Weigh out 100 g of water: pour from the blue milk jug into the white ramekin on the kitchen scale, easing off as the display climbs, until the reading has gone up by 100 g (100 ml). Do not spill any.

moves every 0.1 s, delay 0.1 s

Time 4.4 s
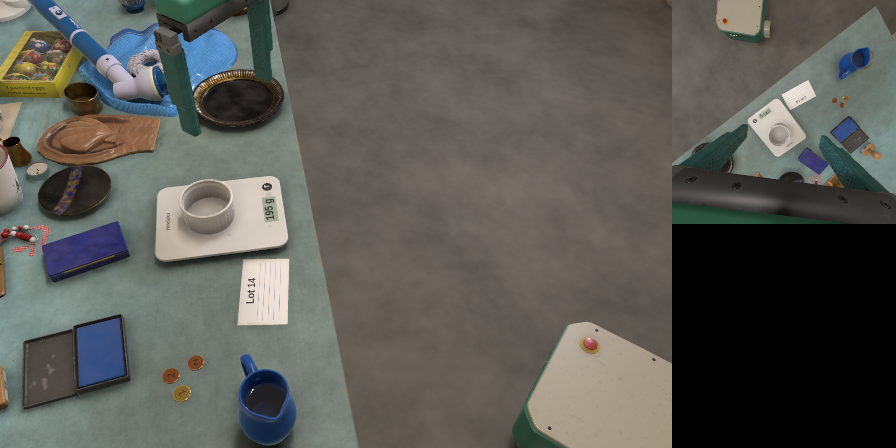C548 R467621411500600500443500418128e548559464

hold
R501502497499501499500
R502506492498502497500
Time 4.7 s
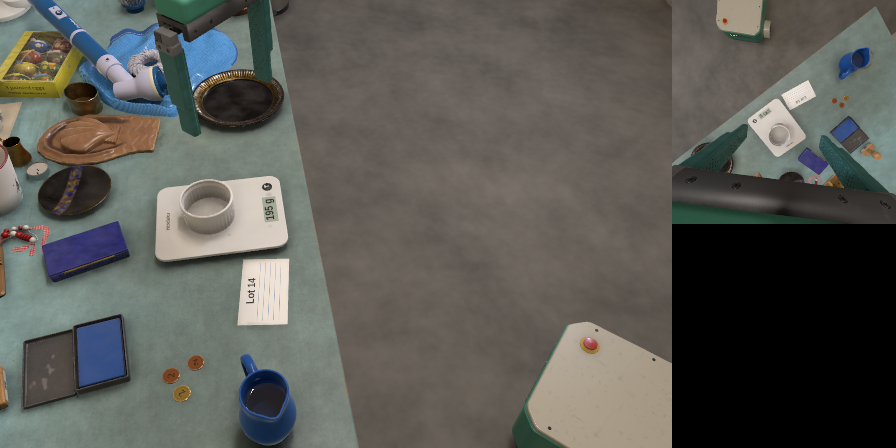C548 R467621411500600500443500418128e548559464

R503512484496503494500
R505517476493505491500
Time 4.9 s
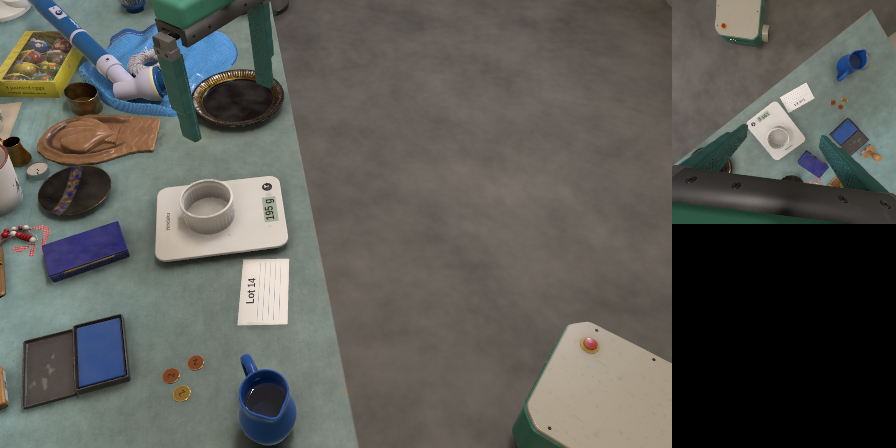C548 R468623408503600498441500419128e547560462

R506522467491507489500
R508527461489509487500
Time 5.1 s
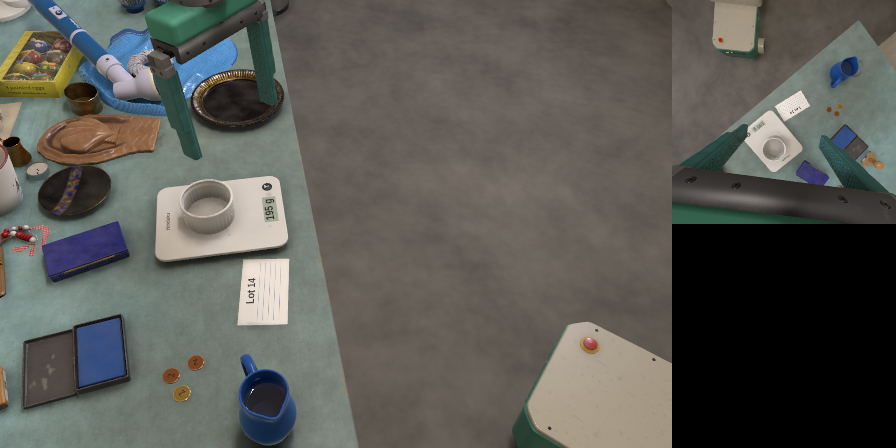C548 R469627403510599492438500422128e545564459

R509530456486510486500
R508532454485511485500
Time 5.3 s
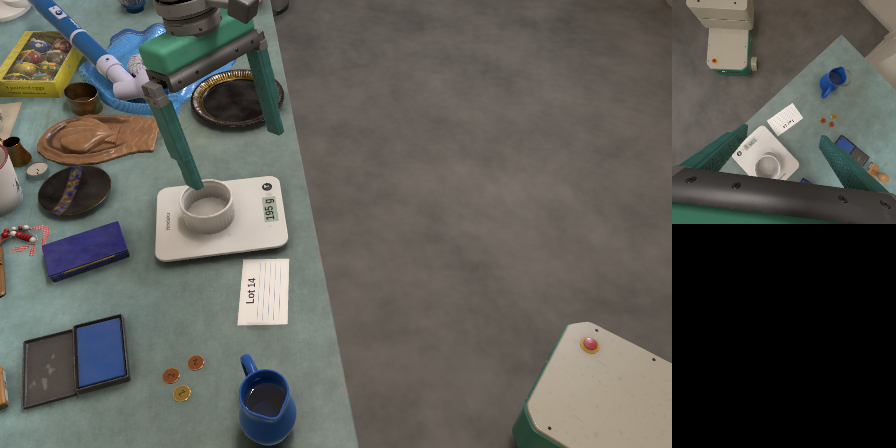C548 R470631396517597485434500425128e543570453

R508533452483512485500e494534473
R508533452482513485500
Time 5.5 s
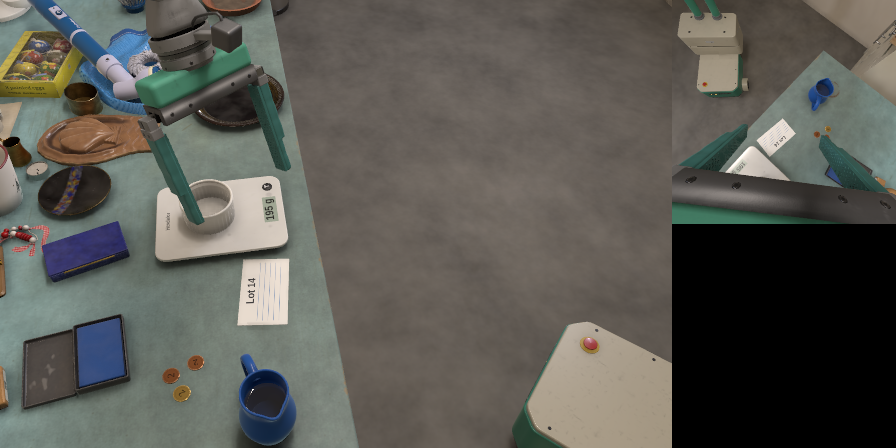C548 R472638386526593473428500431128e541577447

R506531454481515486500
R506532452480516487500
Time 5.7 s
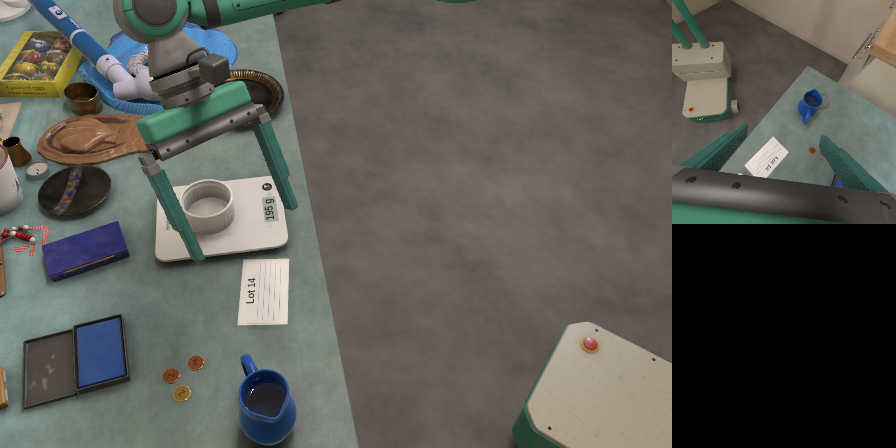C548 R474647373534582455420500440128e540585441

R504531456479517489500
R503529460479518490500
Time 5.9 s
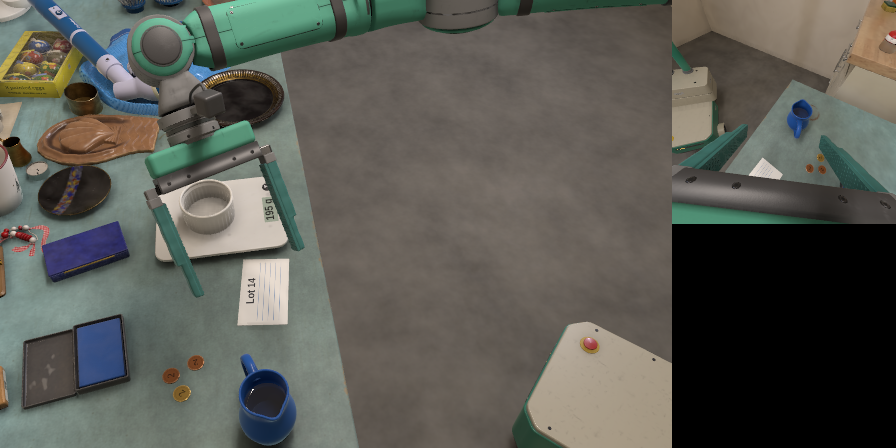C548 R476654363535571439413500450128e541594439

R501525467482517493500
R499521475485516495500e517540520
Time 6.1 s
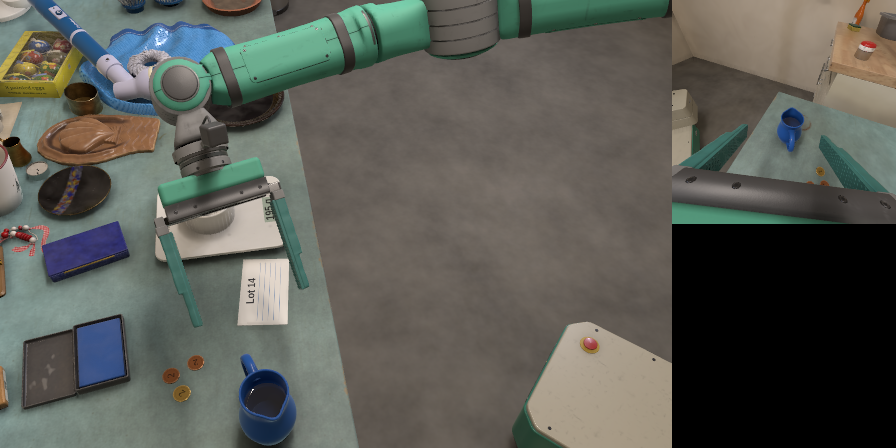C548 R476659357533562428409500459128e544605440

R499515483490514498500e516531520
R499511490494511499500e514524518
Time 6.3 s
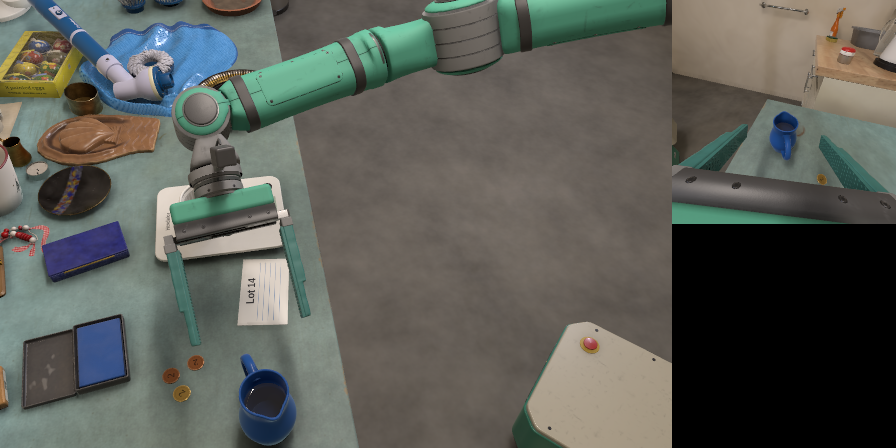C548 R476664350524551417404501472128e547614444

R499505495496507500500
R499503499
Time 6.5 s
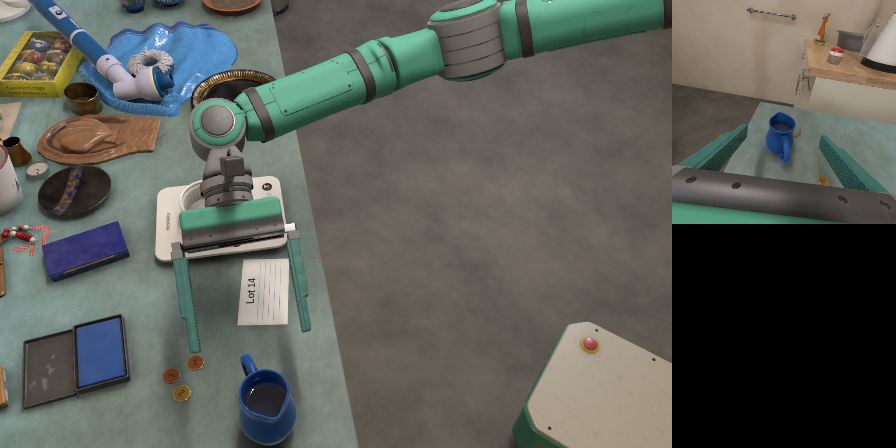C548 R476666348519548414402501479128e550619448

R500500500
hold
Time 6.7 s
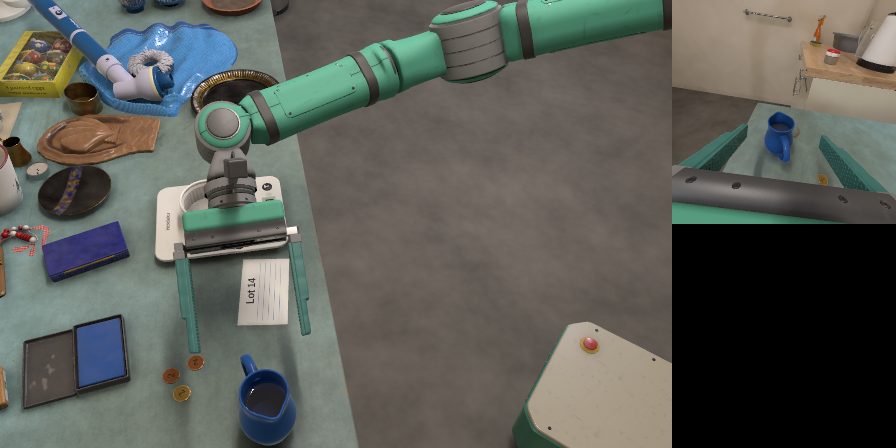C548 R476667348517547413402500480128e551621449

hold
R501504499
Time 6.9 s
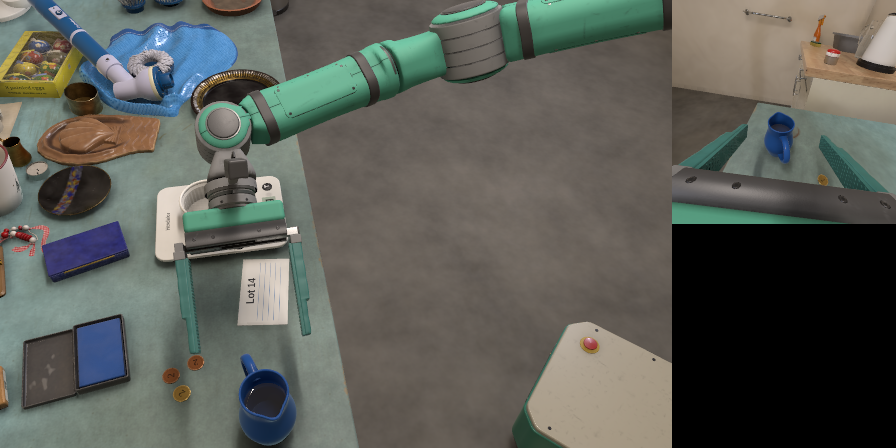C548 R476667348517547413402500480128e551621449

R502509496
R504517491
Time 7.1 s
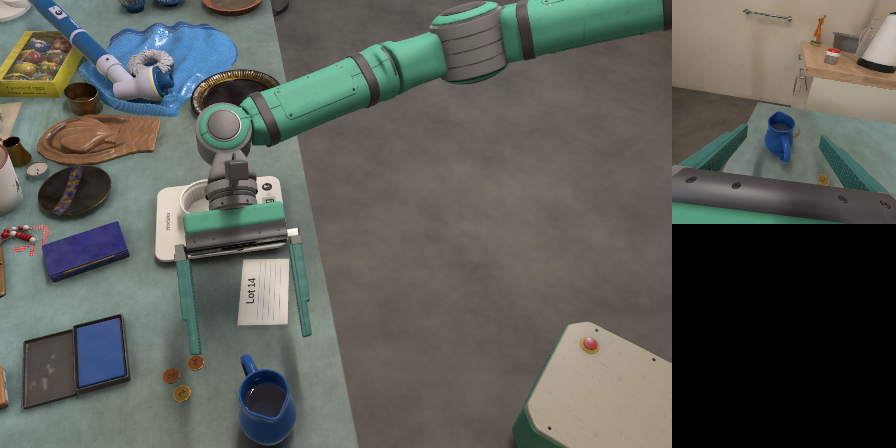C548 R476668348517547413402500480128e552621449

R506523487
R508530483
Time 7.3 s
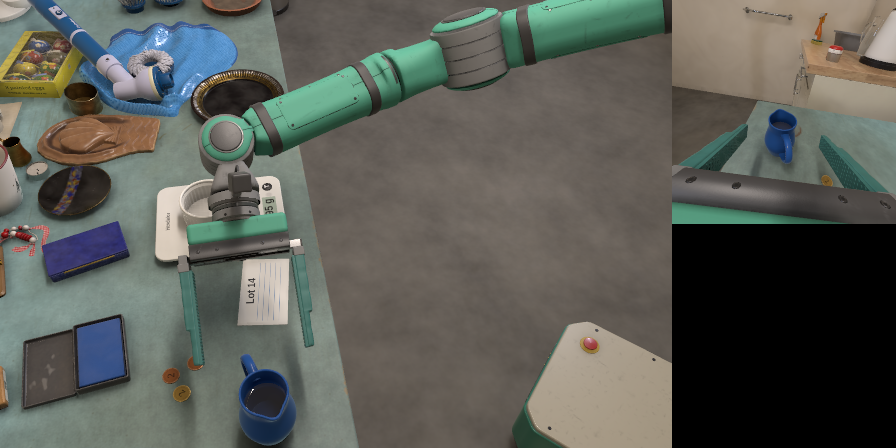C548 R477672345517547413402500480128e552623447

R509534478500499500490
R508533476
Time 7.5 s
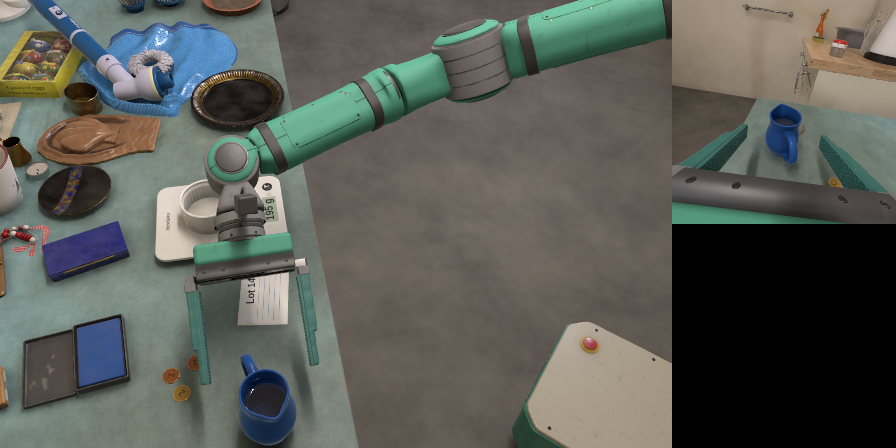C548 R479677343518547413402500480128e553626444

R507529477501500500487e501508480
R505521481e501505486
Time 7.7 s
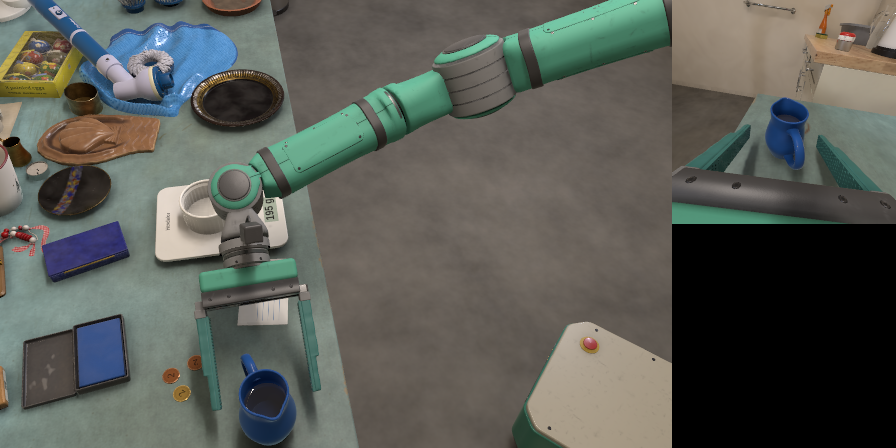C548 R480684338519546413402500479118e553629438

R504514485e501504488
R503507490e501503493
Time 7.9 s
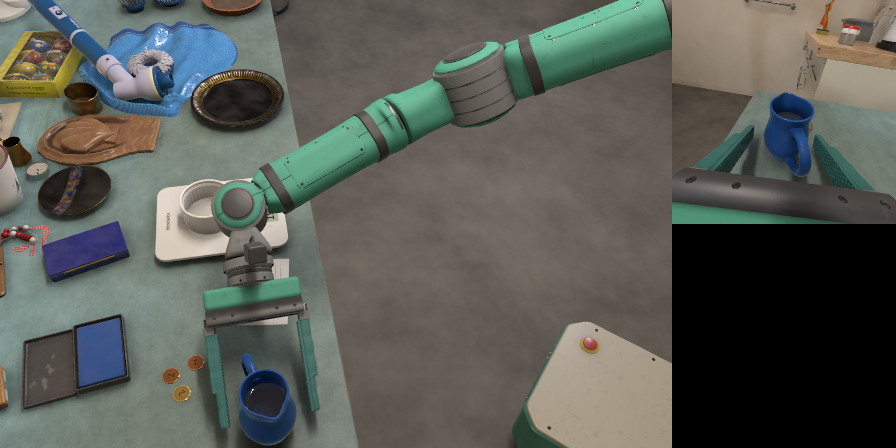C548 R481689333518547414402500479106e553630435

R501503496e500501498
R501500498
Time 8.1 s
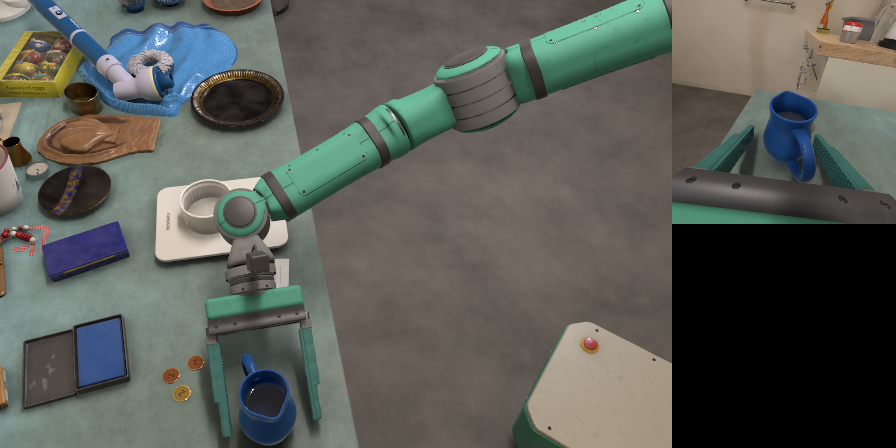C548 R482691331518547414402500480106e553631433

R500499499500500500460
R500499499500500500460
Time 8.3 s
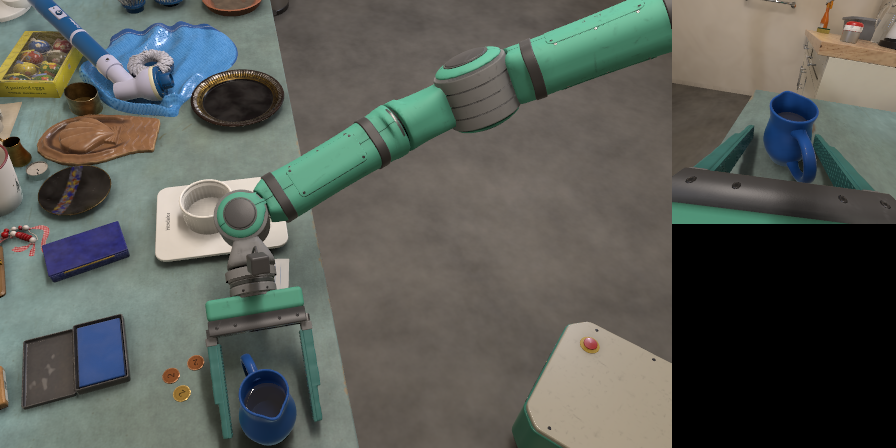C548 R482691331518547414402500479101e553631433

R500500500500500500460
R501500499500500500490
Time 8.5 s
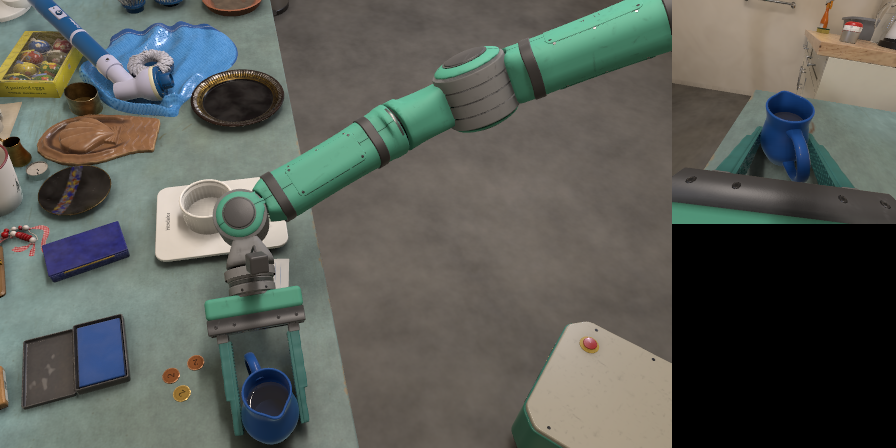C548 R482691331518547414402500480074e553631433

R500500500500500500490
R499500502500500500490
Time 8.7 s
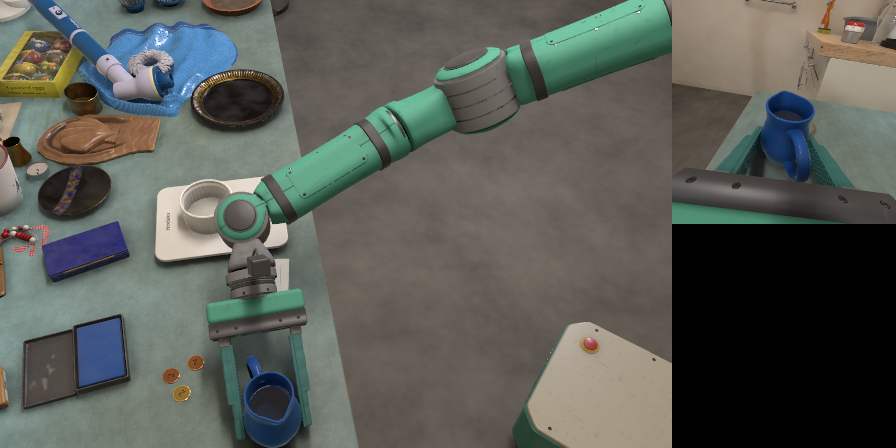C548 R483691330519547414402500479074e553631432

R498500503
R498500503500501501500
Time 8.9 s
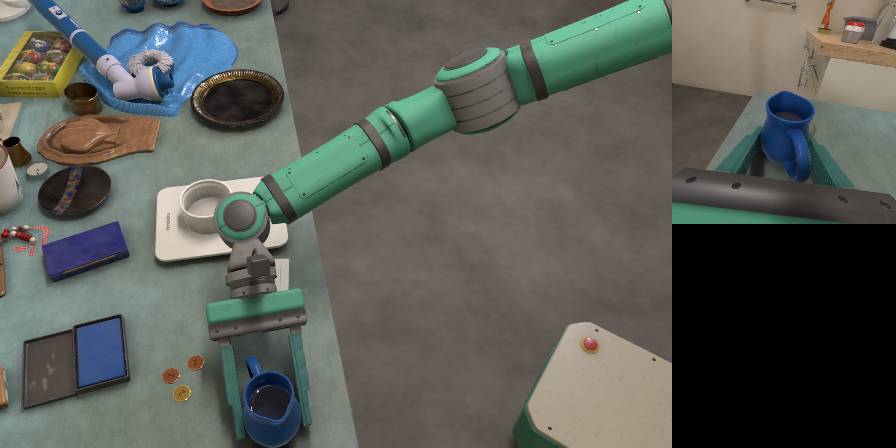C548 R483691330519547414402501479074e553631432

hold
hold
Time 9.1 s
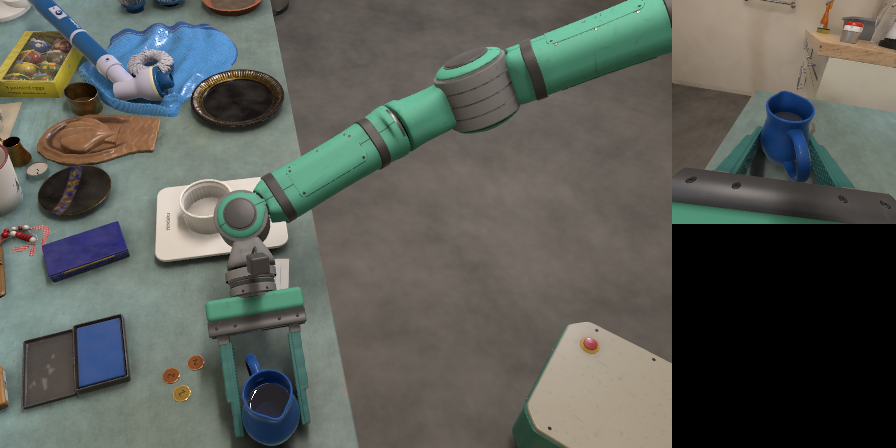C548 R482691331518547414402500480074e553631433

hold
R500495499
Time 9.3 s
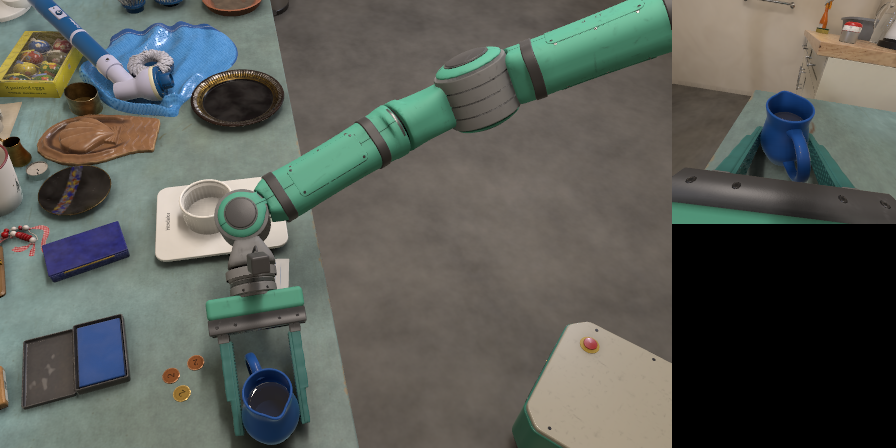C548 R482691331518547413402500480074e554631433

R500489499
R500482499
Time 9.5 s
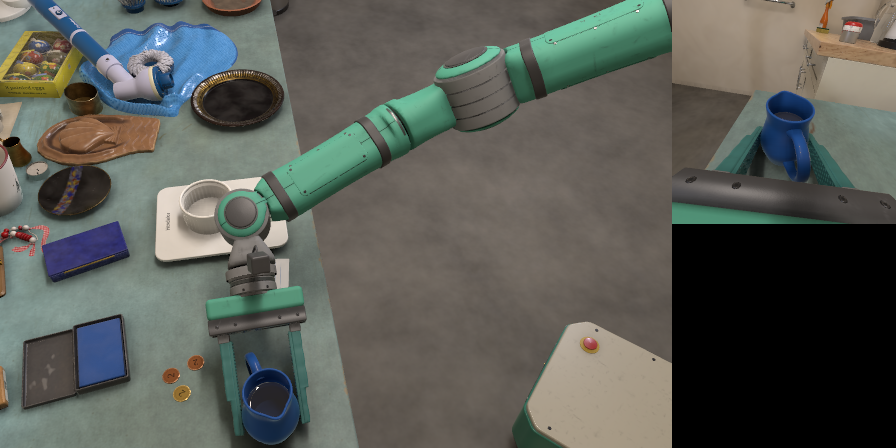C548 R482691331518547414402500480074e554631434

R500478501
R500476501
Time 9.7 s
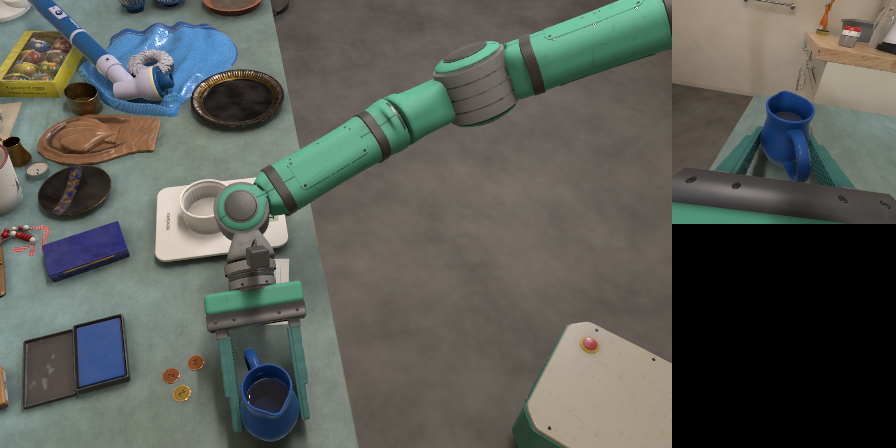C548 R482686331517548414402500480074e553630435

R500477500
R500482500
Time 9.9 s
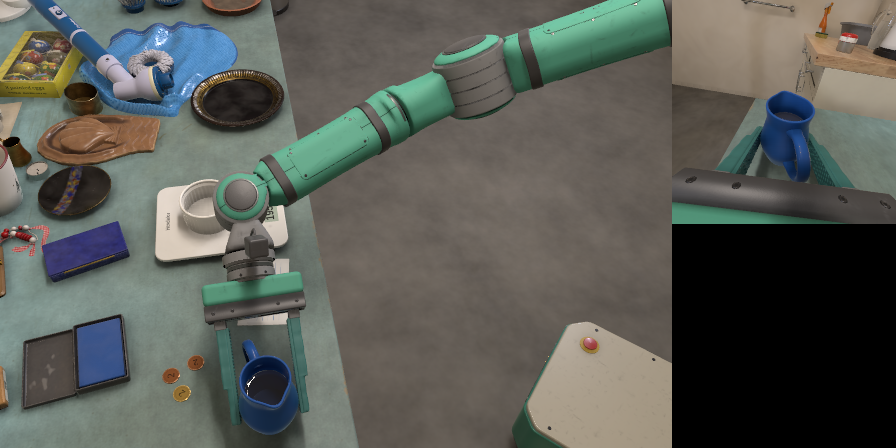C548 R482681331517548414402500480074e553629438

R500487500
hold
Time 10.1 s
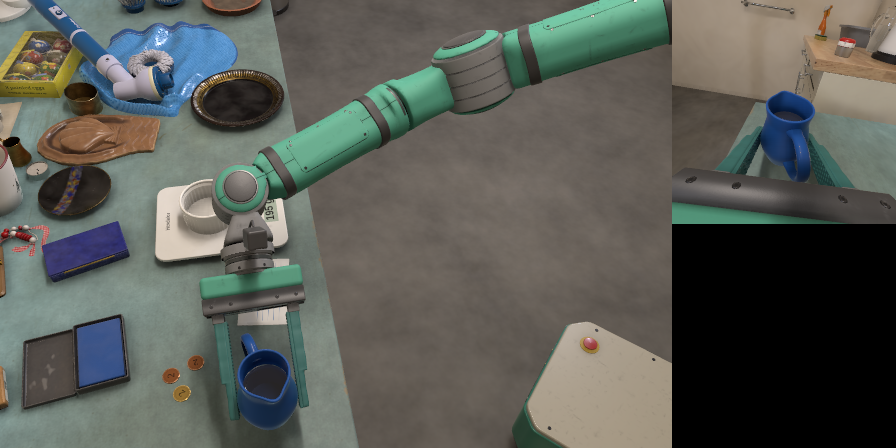C548 R482678331517547414402500480074e553628440

R500497500
Re498497500
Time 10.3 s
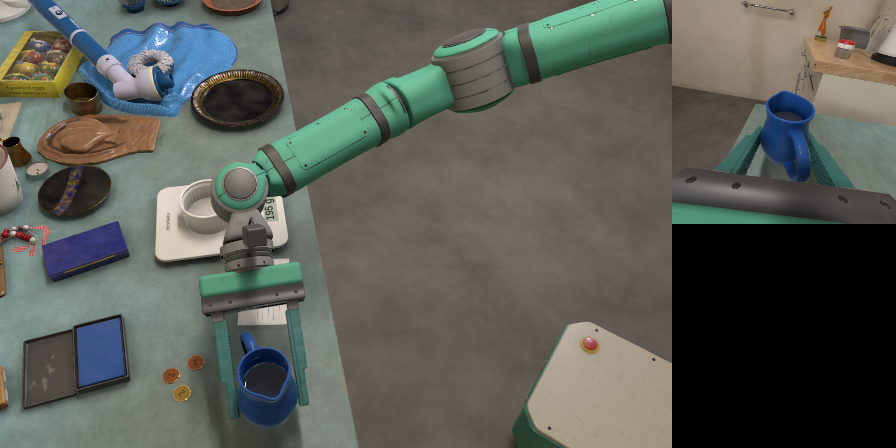C548 R482677331518547414402500480074e553627440

hold
hold
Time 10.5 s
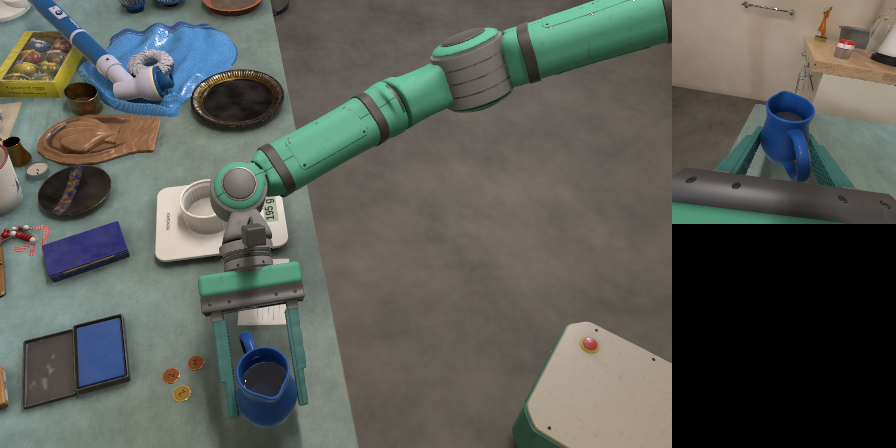C548 R482677331518547414402500480074e552627440

hold
hold
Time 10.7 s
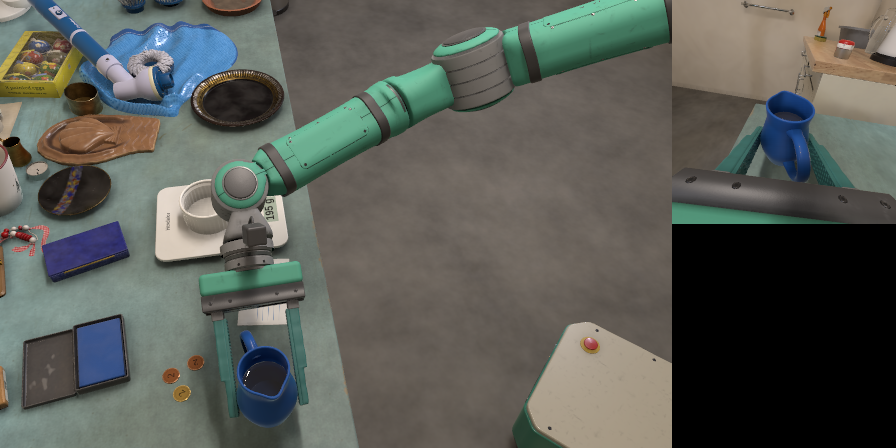C548 R482677331517547414402500480074e553627440

hold
R501499498
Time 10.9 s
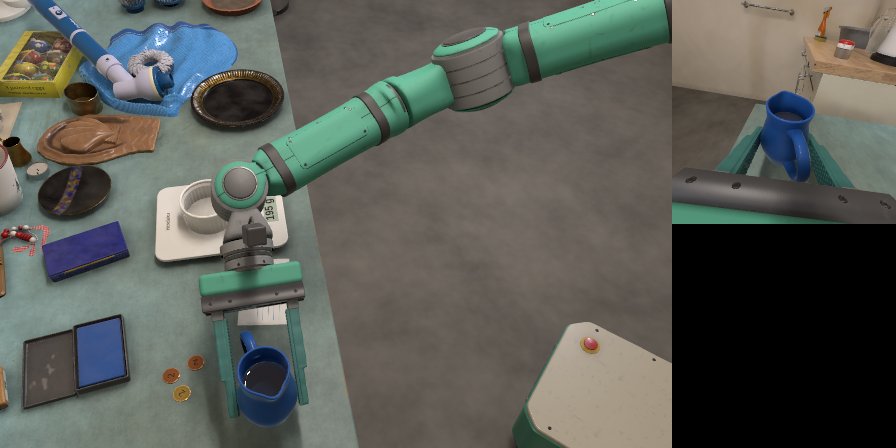C548 R482677331518547414402500480074e553627440

hold
hold
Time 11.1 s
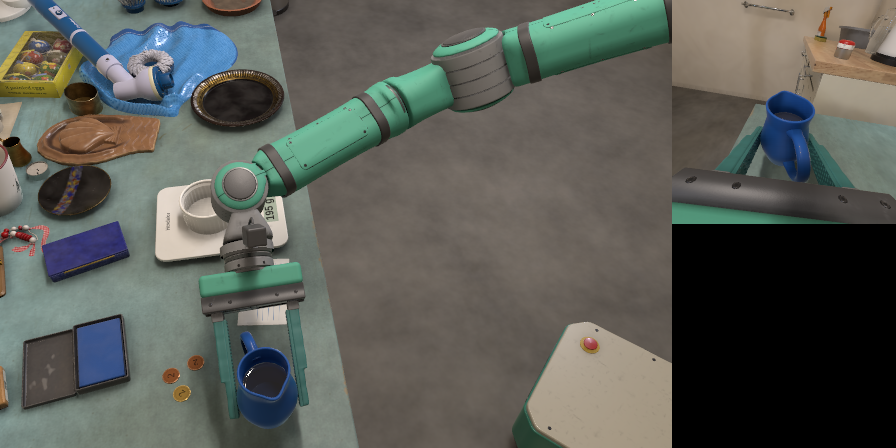C548 R482677330518547414402500480074e552627440

R499499502
hold
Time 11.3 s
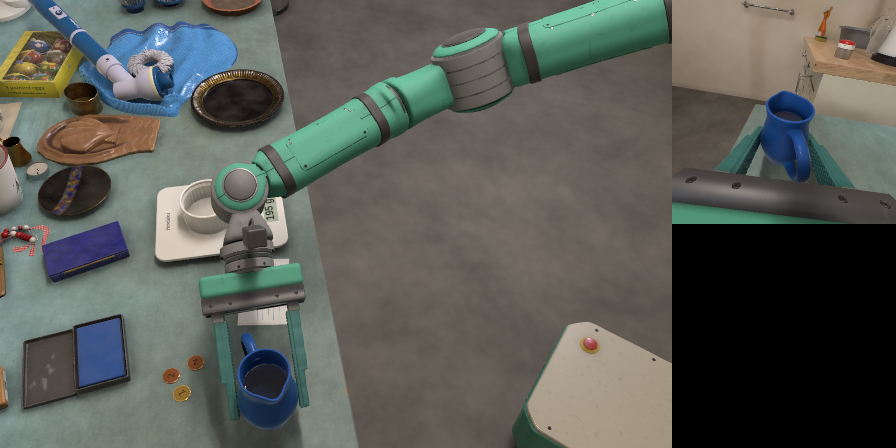C548 R482677330518547414402500480074e552627440

R499497503
R498495507
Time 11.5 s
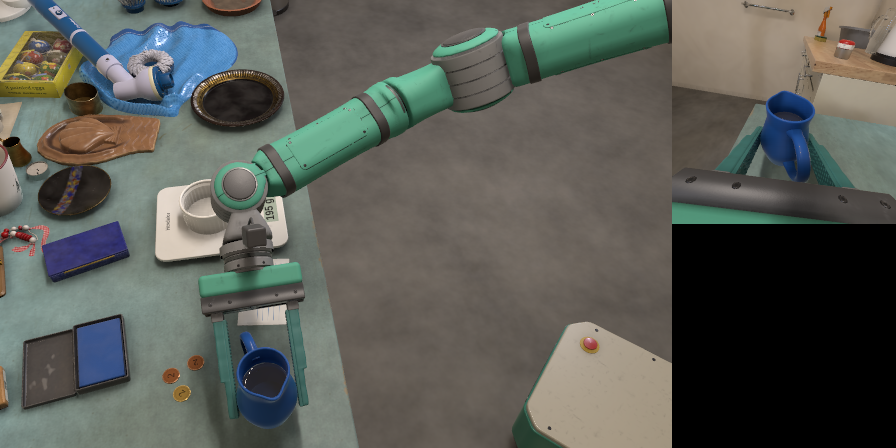C548 R482677331518547414402500480074e552627440

R496493514500502500500
R494491521499503500500
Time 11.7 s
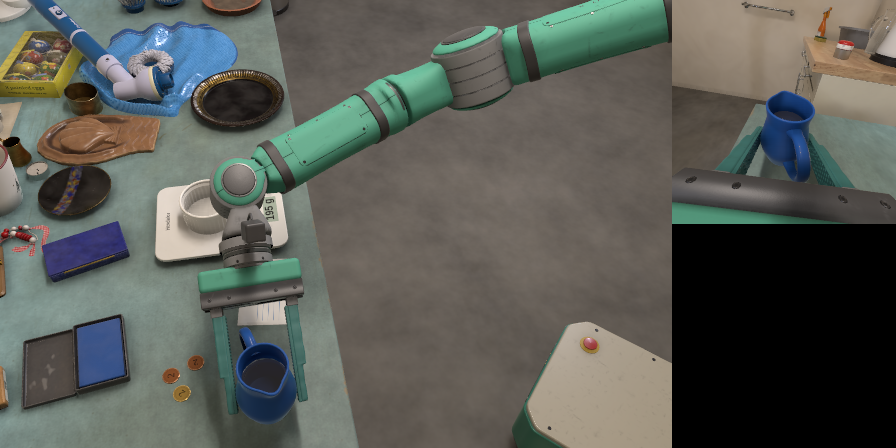C548 R482676332517547414402500480074e552627441

R491489528499503500500e503495522
R489488534500503499500
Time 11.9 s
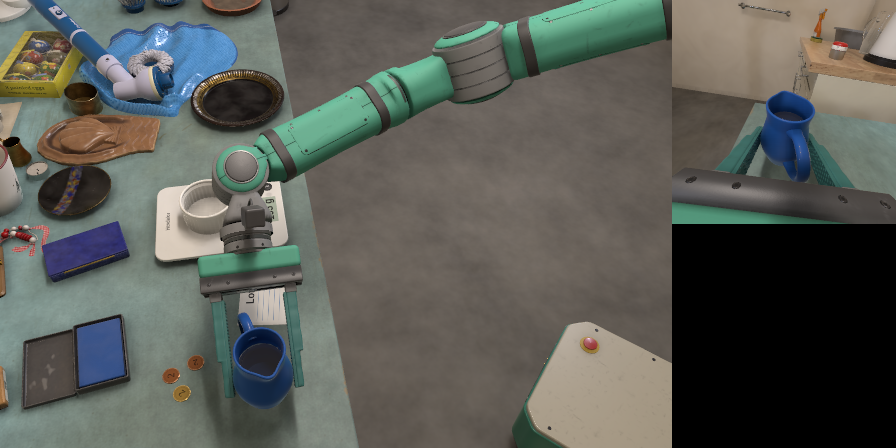C548 R480674337515547413402500483074e553627445

R488486541500504499500
R486487547500505500500
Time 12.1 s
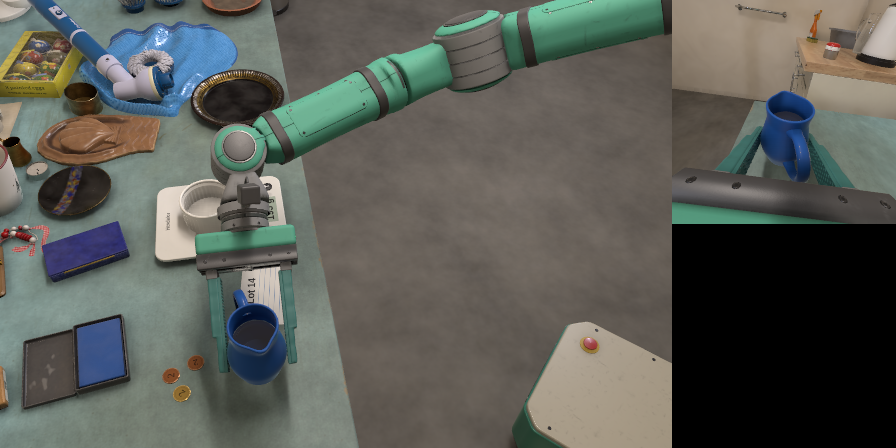C548 R478672345513547413401500485074e554625449

R485487550500505500500
R486488549500505500500e507494527
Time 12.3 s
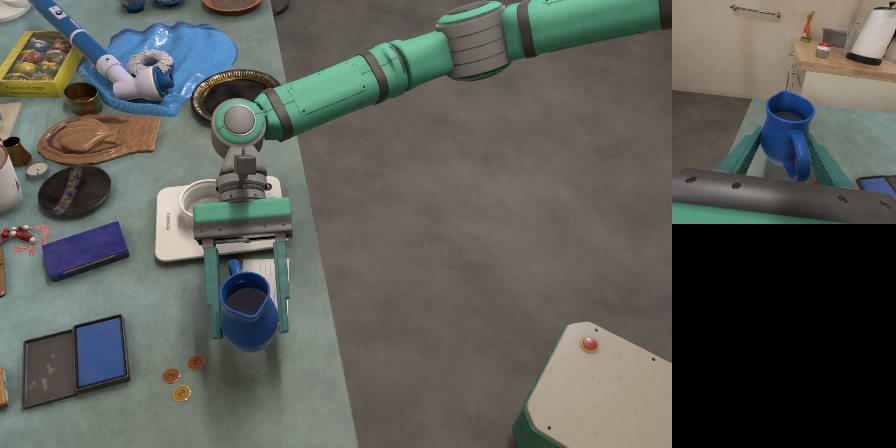C548 R475670353510547412401500488074e555625456

R484490551500506500500e507493526
R484491553500506500500e507493523
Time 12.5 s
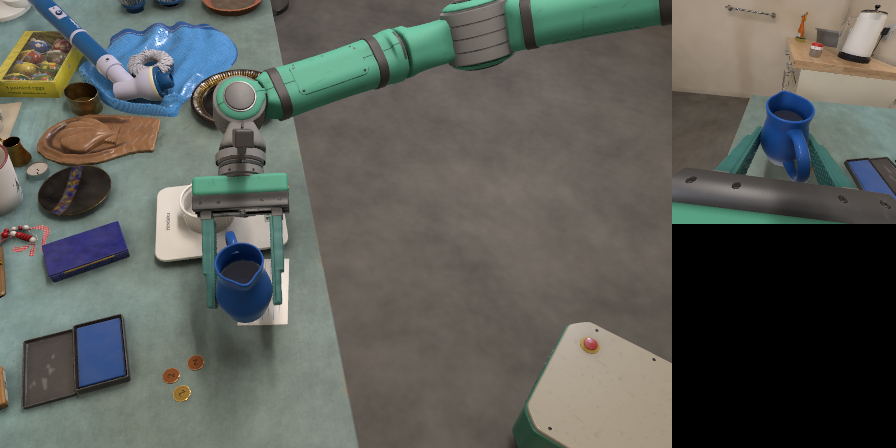C548 R471667366506547412400500493074e557624461

R484492553500505500500e506493520
R484493553500505500500e505492517
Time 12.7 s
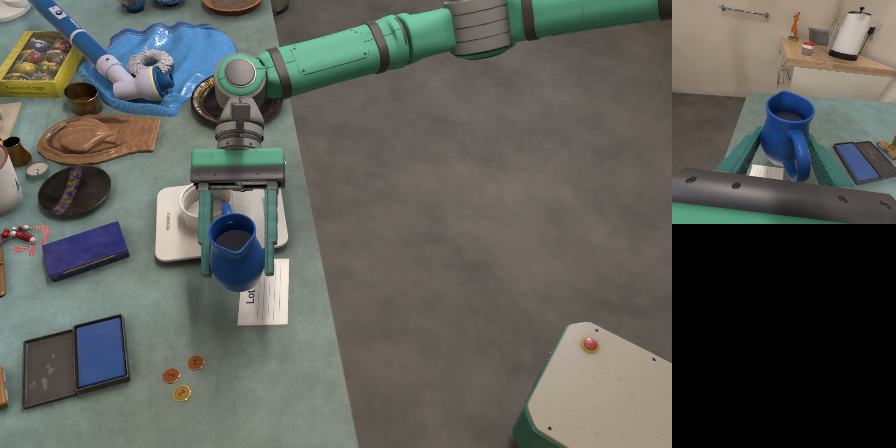C548 R468665377502547412400500498074e558622466

R484494551501506500500e504491516
R484496551502506501500e503490515
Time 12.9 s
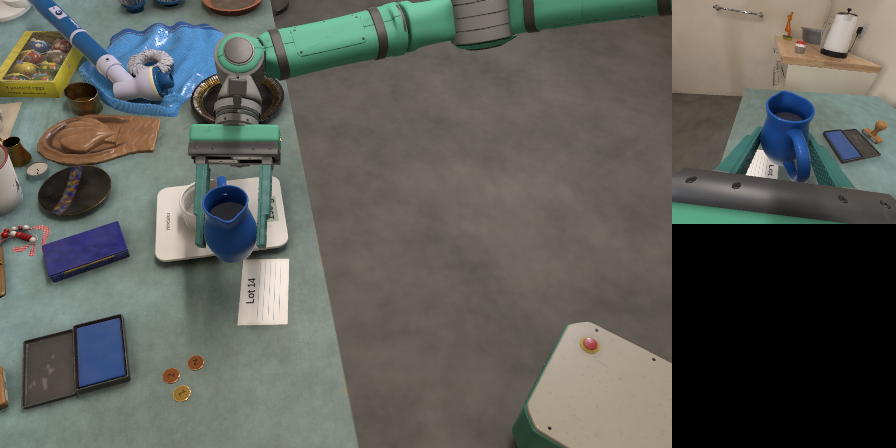C548 R464664389499547412400500502074e559621470

R485497552504505501500e502488514
R484499552506506501500e501486512
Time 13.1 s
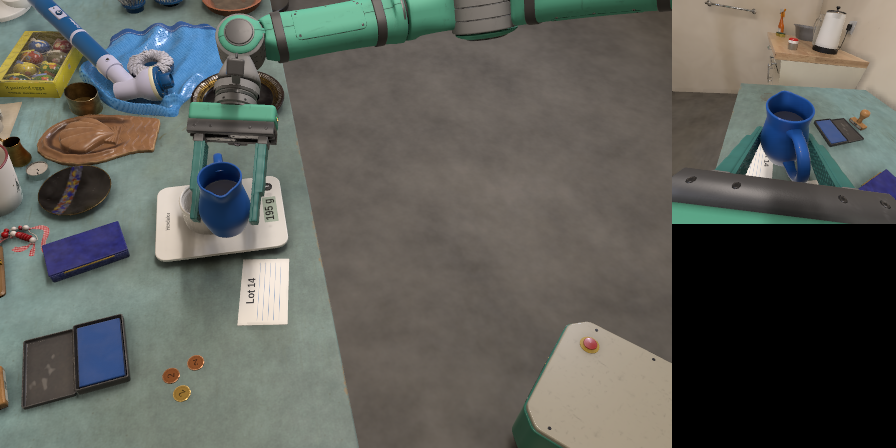C548 R461664400495549413400499506074e560619473

R484501552508506501500e500484512
R484503553510506502500e500483511
